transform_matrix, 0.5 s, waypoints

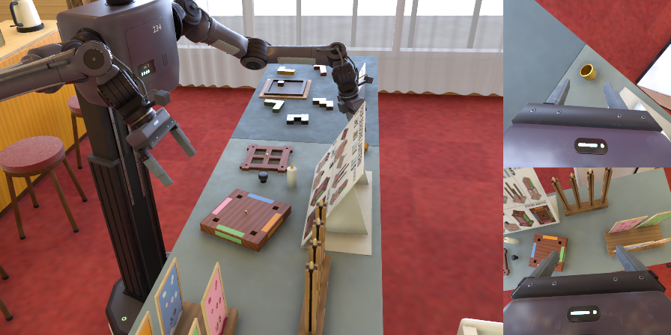R 421 -274 1155, 52 13 -84, 20 -98 -2, 110. L 570 515 907, 24 14 -96, 76 -64 10, 66. Base. Camera 1028 -928 1694, -45 71 -54, 86 50 -6
right matrix: 0.829 0.204 0.520 0.421 0.161 -0.979 0.126 -0.274 0.535 -0.021 -0.845 1.155; gripper: 0.110
left matrix: 0.603 0.761 0.239 0.570 0.755 -0.641 0.136 0.515 0.257 0.099 -0.961 0.907; gripper: 0.066
base: 0.000 0.000 0.000

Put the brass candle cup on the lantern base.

right matrix: 0.830 0.204 0.519 0.421 0.161 -0.979 0.126 -0.274 0.534 -0.021 -0.845 1.155
left matrix: 0.155 0.970 0.188 0.578 0.987 -0.159 0.003 0.526 0.032 0.185 -0.982 0.890
